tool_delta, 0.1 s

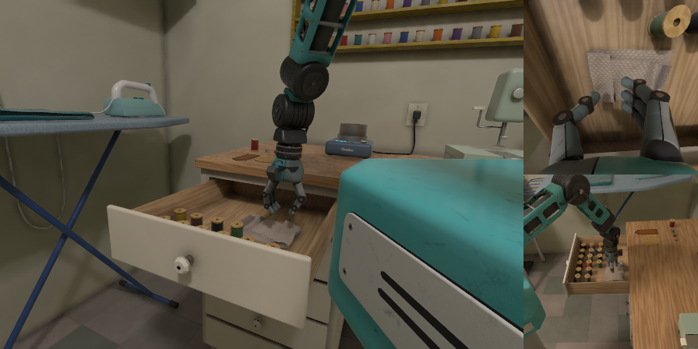R 61 228 601, -3 100 1, -91 -3 41, 28, tips 0 -22 122, 19 20 124, 0 20 123, -19 21 123. Camera 936, 1 24 97, 100 -4 0

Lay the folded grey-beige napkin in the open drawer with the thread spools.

R501520481500500500501t500501500i500500500m500500500r500500500
